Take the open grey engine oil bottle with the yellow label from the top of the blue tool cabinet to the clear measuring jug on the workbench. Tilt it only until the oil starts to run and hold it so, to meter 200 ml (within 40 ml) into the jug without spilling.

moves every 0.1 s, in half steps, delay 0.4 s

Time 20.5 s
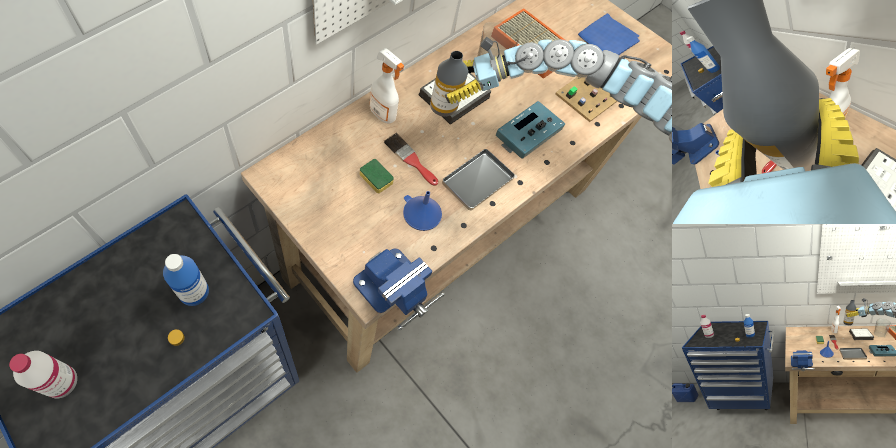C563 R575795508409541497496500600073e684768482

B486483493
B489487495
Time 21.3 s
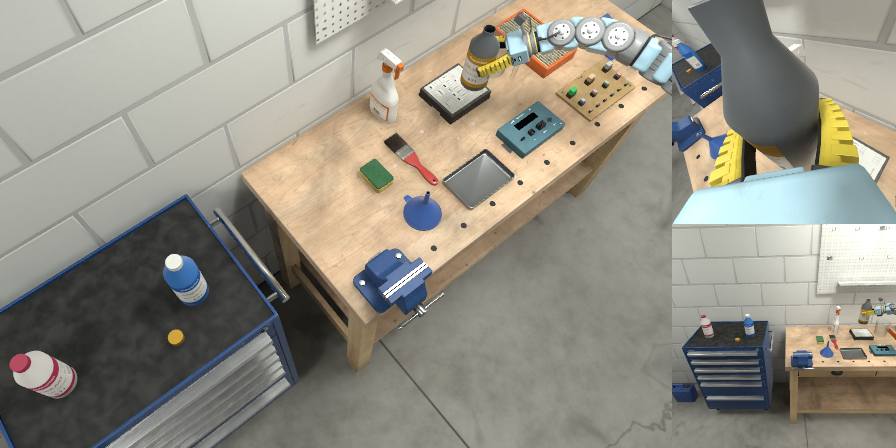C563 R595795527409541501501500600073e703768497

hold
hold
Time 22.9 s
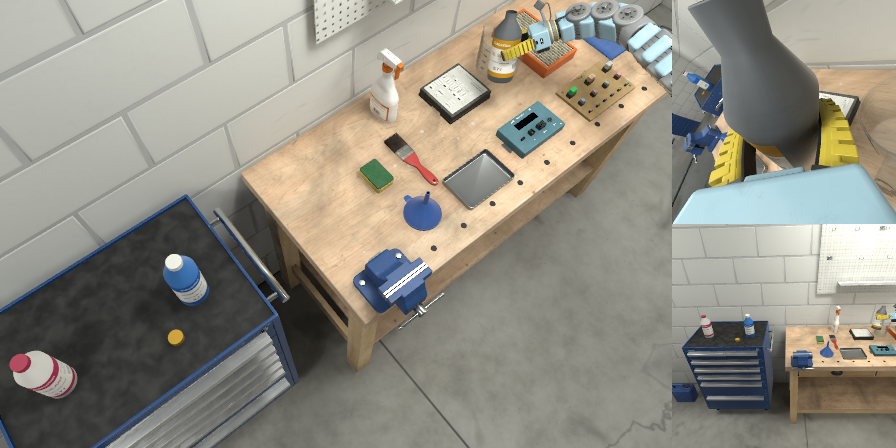C563 R621814554410542492513544589073e701769509

R504504506466508494500
R504506502466508494500
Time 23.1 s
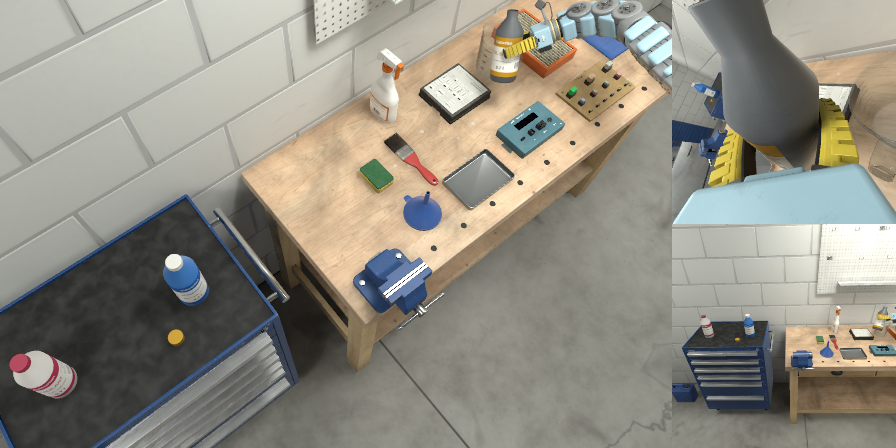C563 R623816555410542491516552584073e699767510

R500506500465510496500
R499506497465512496500
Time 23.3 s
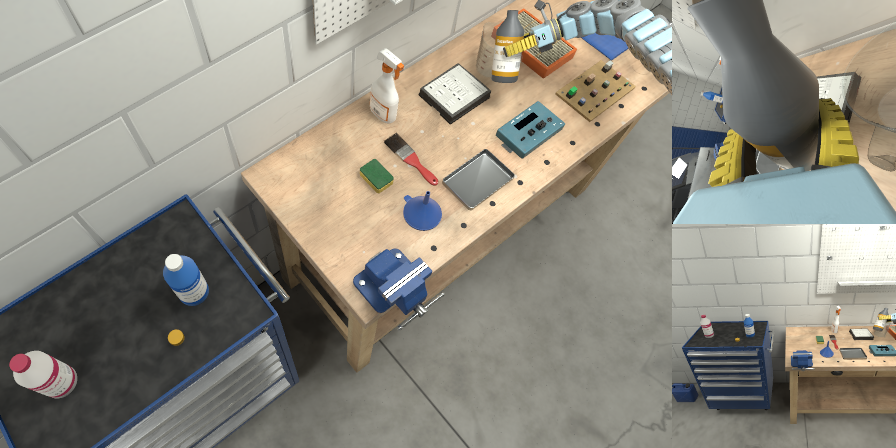C563 R624817557410542488519563575073e696764514

R493504497467512495500
R492510492468512493500e489480519
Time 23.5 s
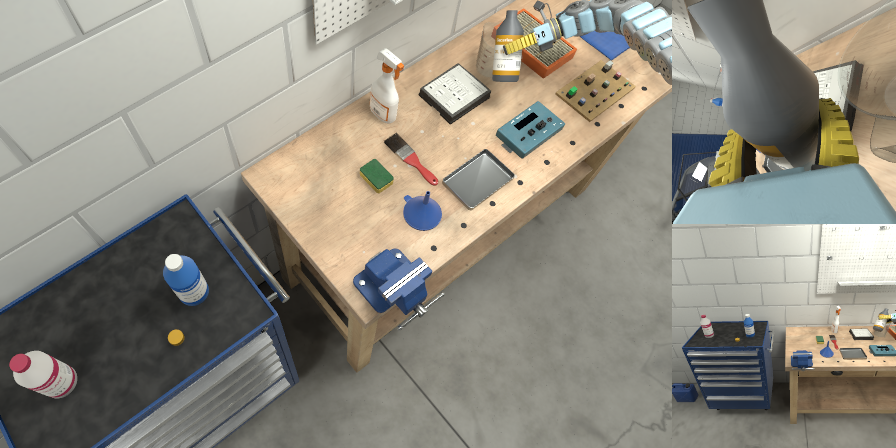C563 R624818557410542486523572566073e694761518

R492506494473512492500e488480519
R491502496475510493500e492484514
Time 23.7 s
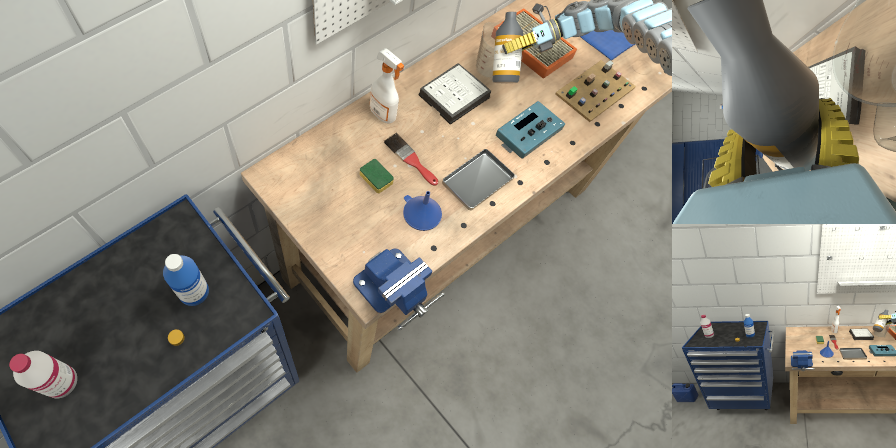C563 R624819557410540484527581552073e694758523

R492504494476510494500e493490512
R494500499480510496500e495490511
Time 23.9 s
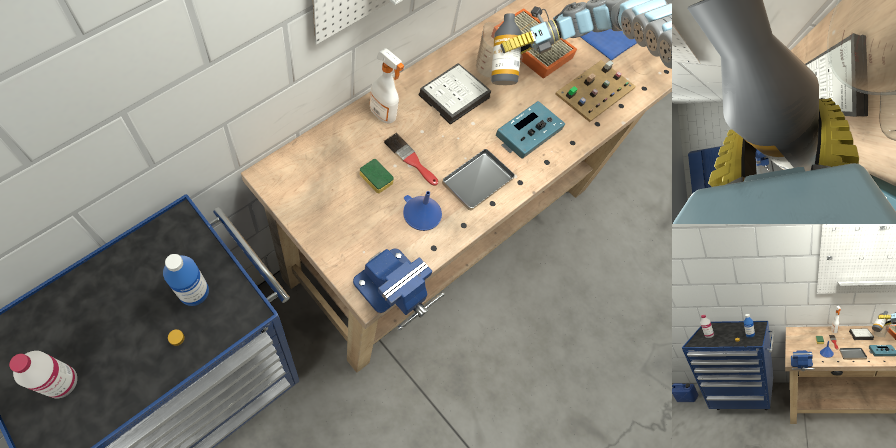C563 R623820556410540483530585543073e693758524

R491494500484508497500
R493494501486506498500
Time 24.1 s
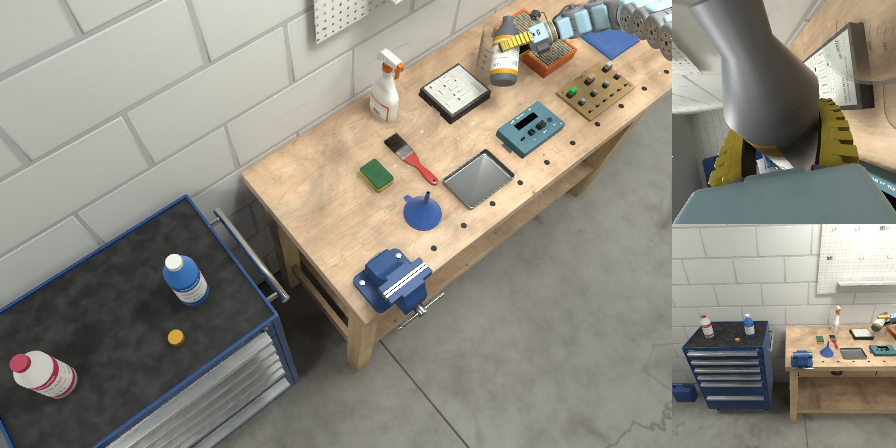C563 R622821555410541483534588533073e692756526

R496496500486506496500
R498498499488504497500
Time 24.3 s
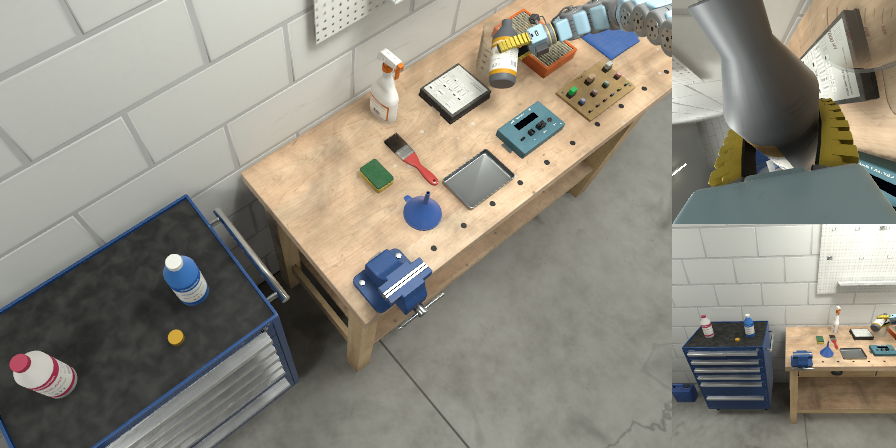C563 R621822555410541483537590522073e691754527

hold
hold
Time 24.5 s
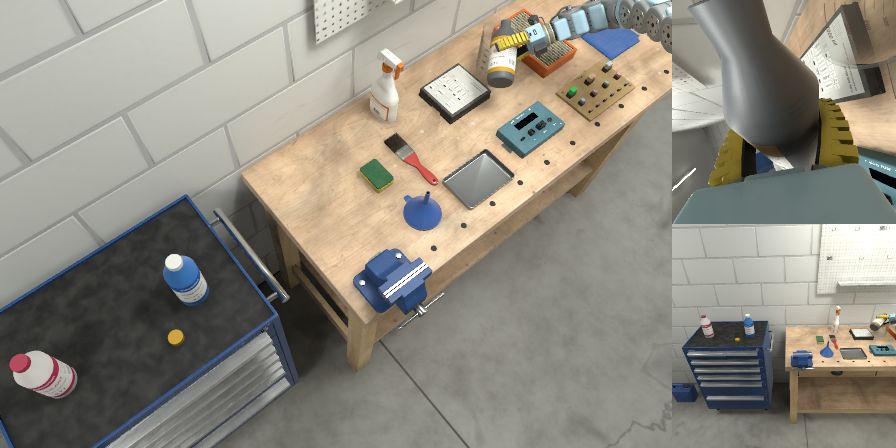C563 R620821555410541483538591516073e691753528

hold
hold
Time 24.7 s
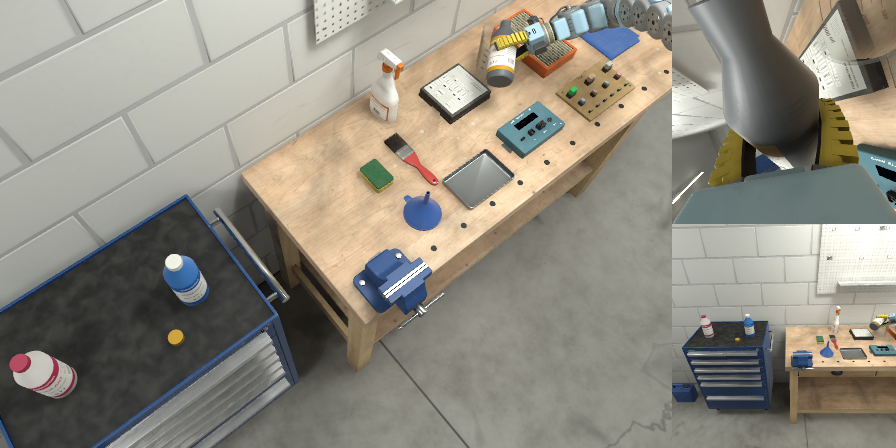C563 R620821555410541483539591512073e690753528

hold
hold
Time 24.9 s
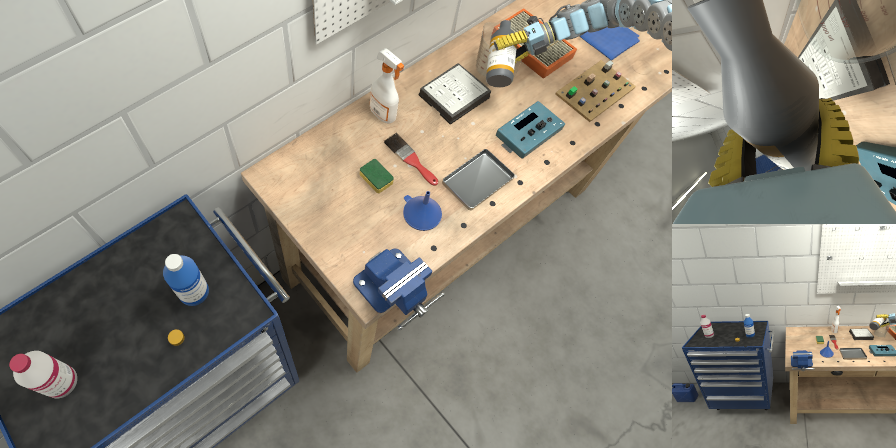C563 R620821555410541483540591511073e691753529

hold
hold
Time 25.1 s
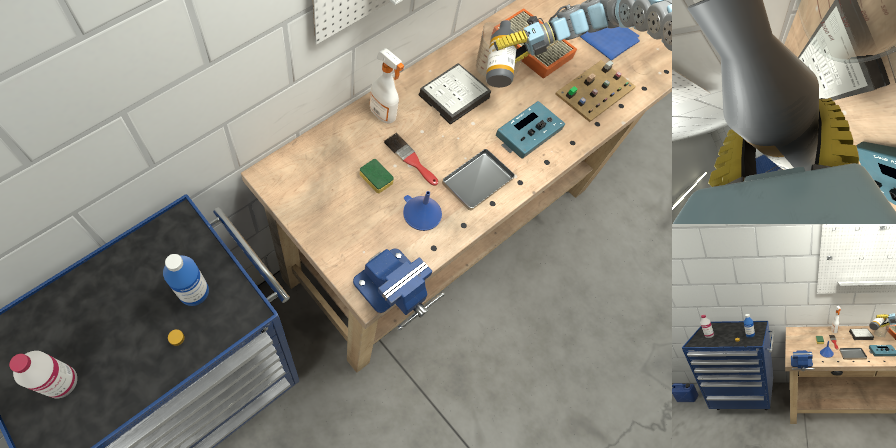C563 R620821555410541483540591511073e691753529

hold
R497498501498502499500
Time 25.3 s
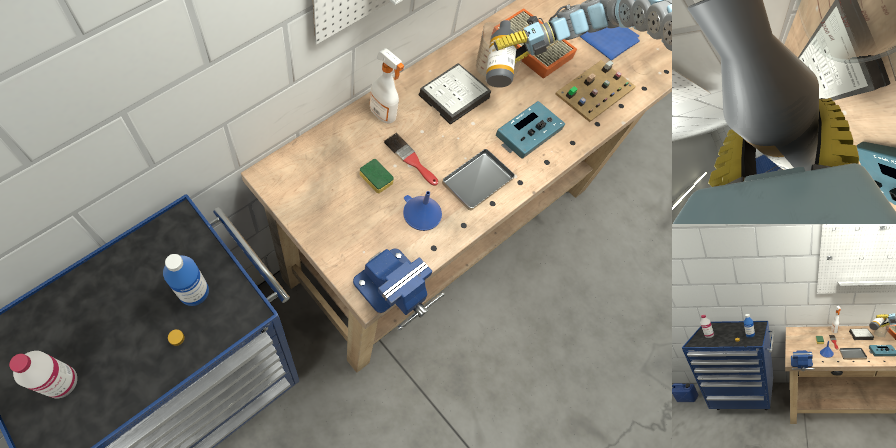C563 R620821555410541483540591511073e691753529

R497496501496502500500
R497496501494502499500
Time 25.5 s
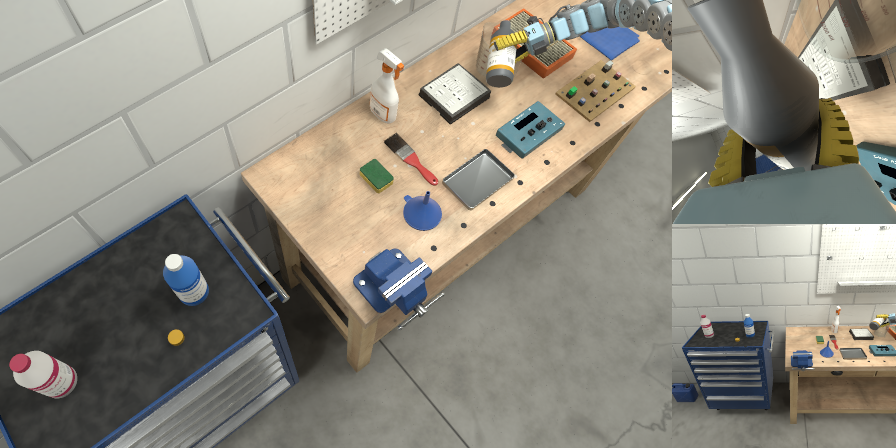C563 R620821555410541483539591511073e691753529

hold
R497496501496502498500
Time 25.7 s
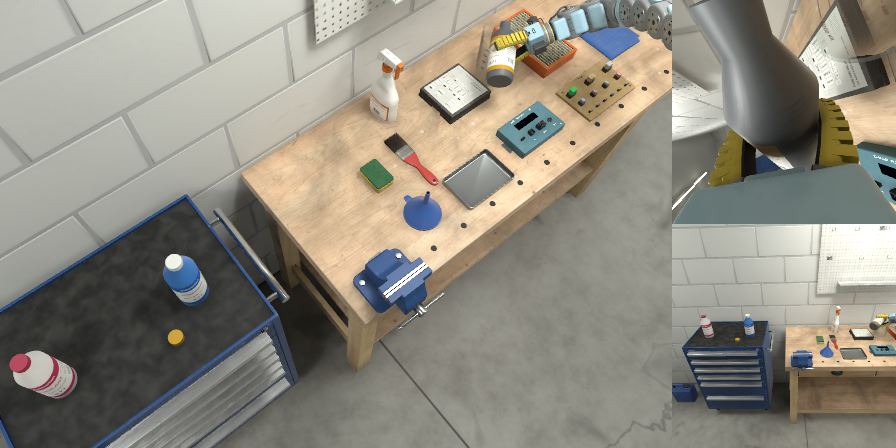C563 R620821555410541483540591510073e690753529

R497496501494502499500
hold
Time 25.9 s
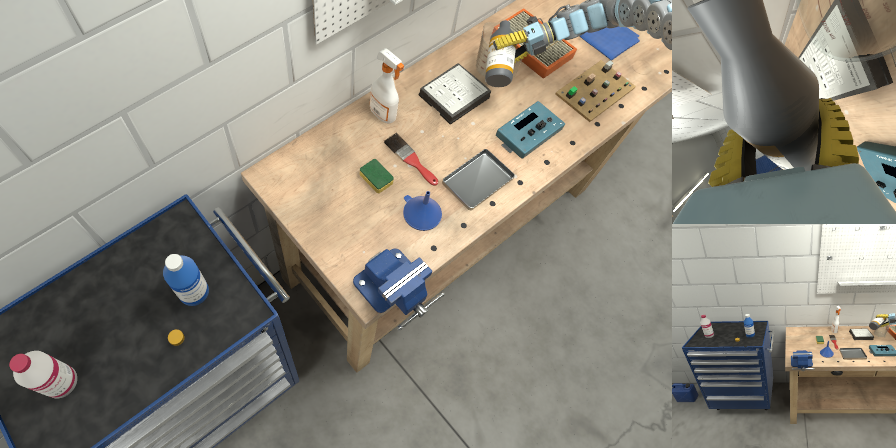C563 R620821555410541483540591508073e690753529

R500498500496502498500
hold
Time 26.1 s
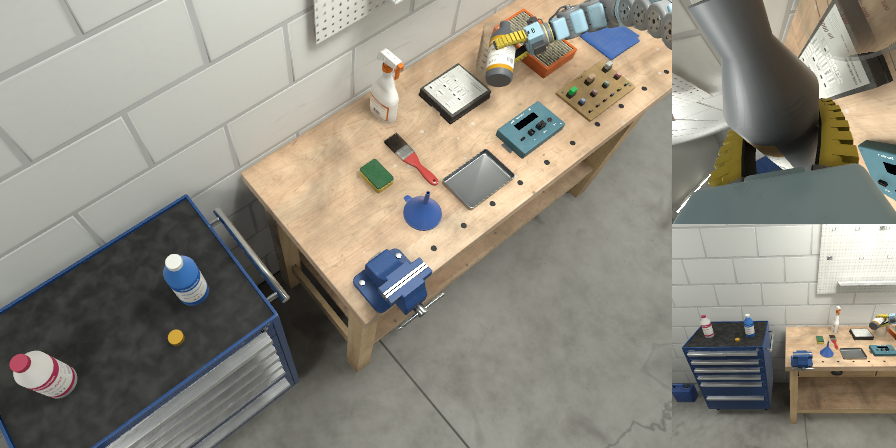C563 R620821555410541483540591507073e690753529

R499496502
R499498502497500501500
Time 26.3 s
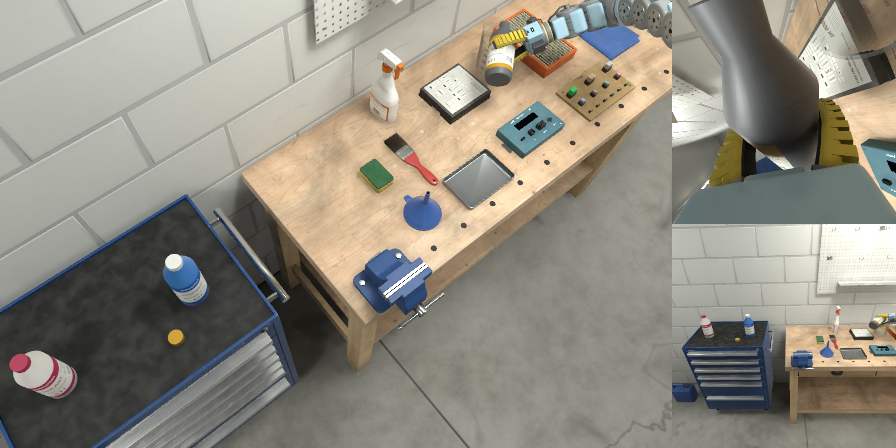C563 R619821555410541482540591505073e690753529

hold
R501498503498502499500
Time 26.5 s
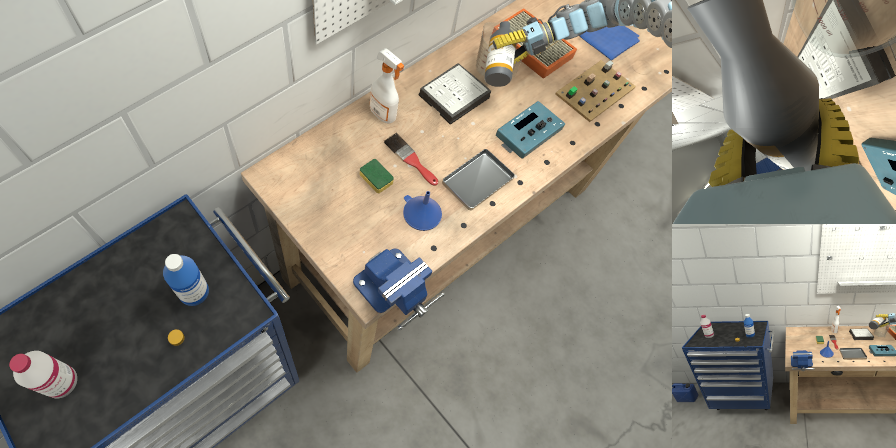C563 R619821555410541483541591503073e690751529

R499496502498502499500
hold
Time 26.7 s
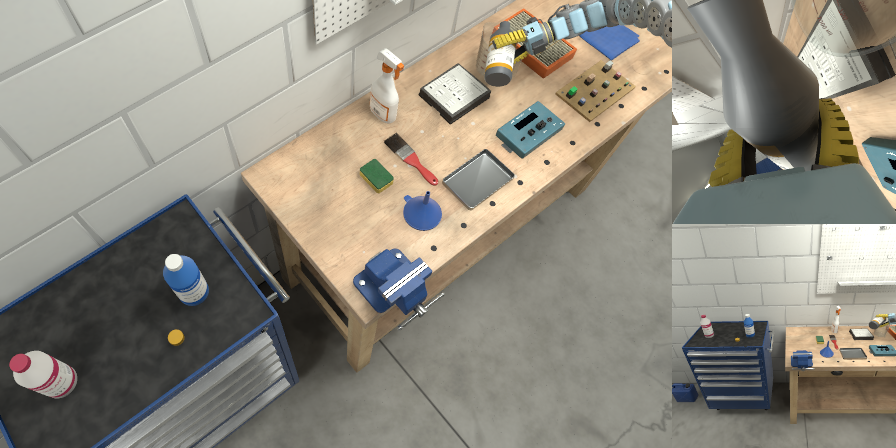C563 R619820555410541482541591503073e690752529

hold
hold
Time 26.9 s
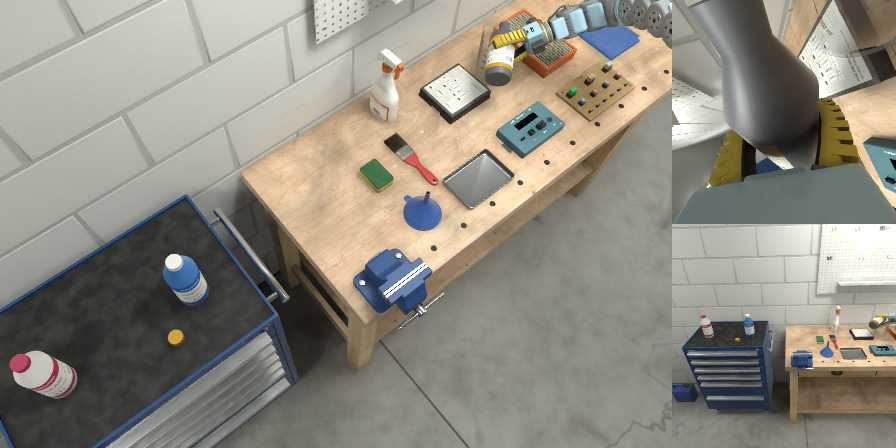C563 R619821555410541482541591502073e690752529

hold
hold
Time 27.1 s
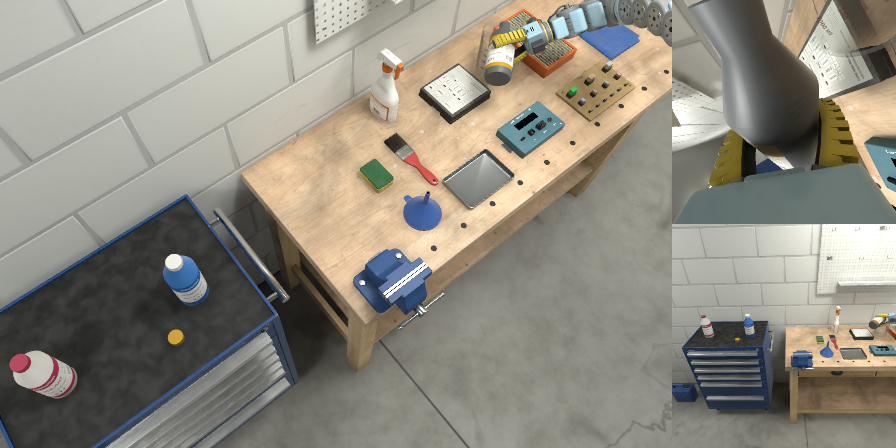C563 R619820555410541483541591502073e690752529

R499498502498500499500
R499496502496502500500
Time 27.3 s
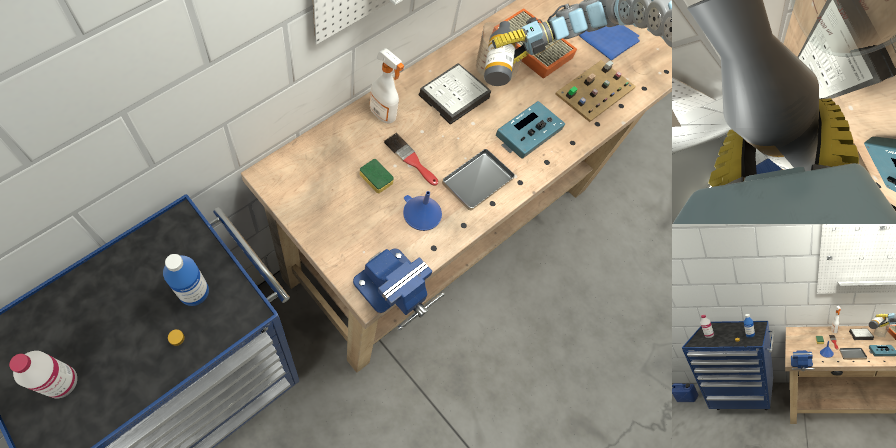C563 R619820555410541483541591502073e690752529

R499496502496502500500
R497496501496502498500
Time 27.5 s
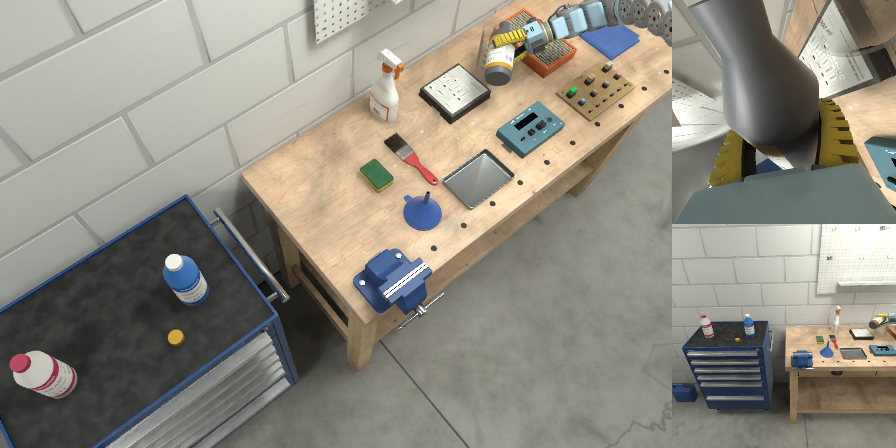C563 R619820555410541483541591502073e690752529

R497496501496502498500
hold
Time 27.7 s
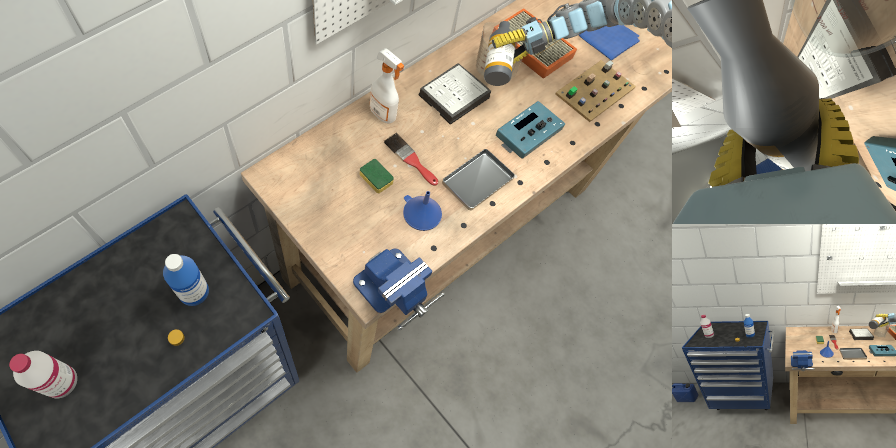C563 R619820555410541483541591500073e690752530

hold
hold
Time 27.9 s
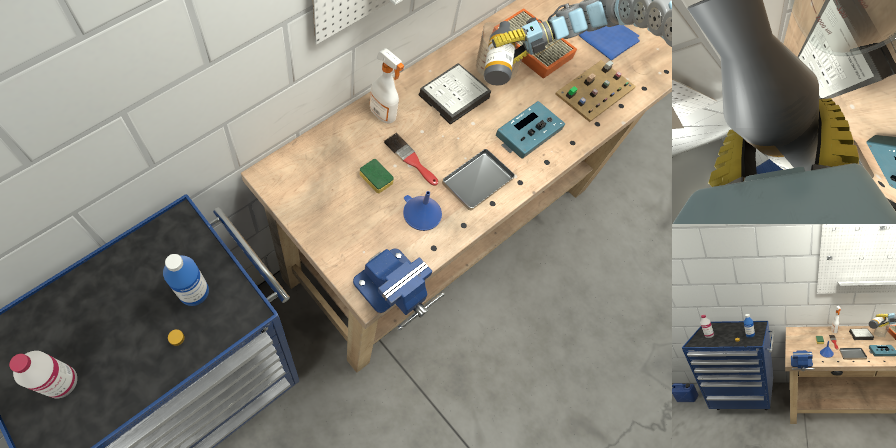C563 R619820555410541483542591499073e690751530

hold
hold
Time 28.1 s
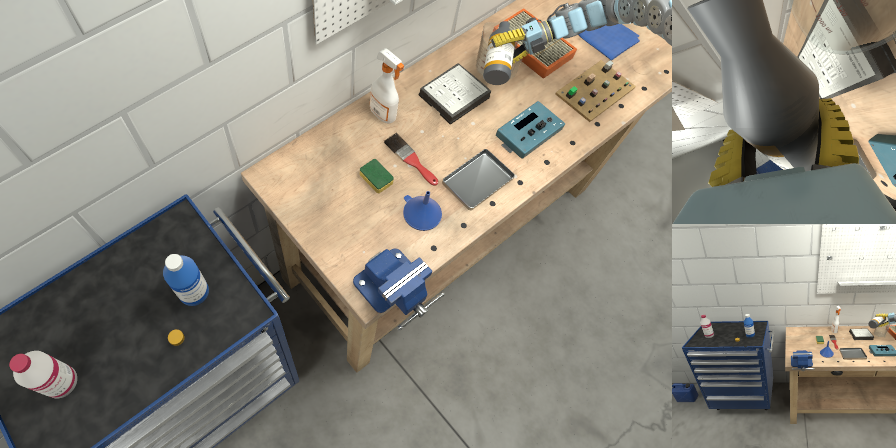C563 R618820555410541483542591497073e690751530

hold
R499498502497500501500
